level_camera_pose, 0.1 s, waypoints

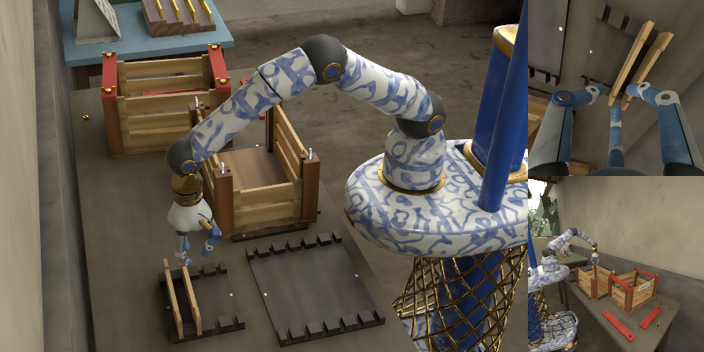R -154 1030 1117, 0 100 0, -99 0 -16, 36, tips 0 -26 147, 22 13 147, -23 13 147. Base. Camera 1953, 0 59 80, 100 0 0
R462757529500600500401500484036t500500500i500500500m500500500 B500500500

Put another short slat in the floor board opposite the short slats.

R460761525500600500402500478036
